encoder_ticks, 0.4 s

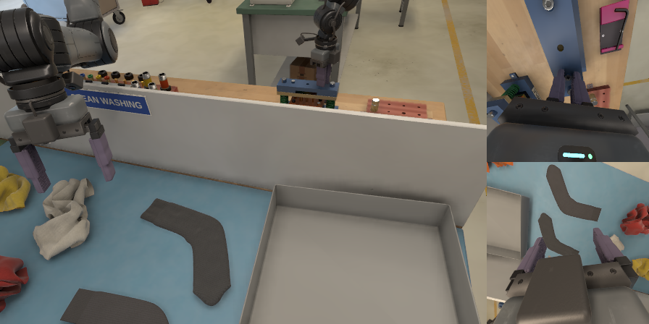R joints 25 -2 -1 92 -6 -103 7, 598 -221 386, 24 0 -97, 0 -100 0, 94. L joints -6 83 -85 118 1 -35 126, 35 398 154, 0 0 -100, -60 80 0, 16. Torso joints 785. Base. Camera 1017 15 727, -75 6 -66, 16 98 -9
2332,2030,2036,3091,1981,879,2128,94,1981,2996,1083,3394,2058,1650,3482,16,785,0,0,2048

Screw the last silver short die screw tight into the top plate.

2332,2030,2036,3092,1981,879,2128,94,1975,2996,1090,3393,2057,1650,3591,0,785,0,0,2048
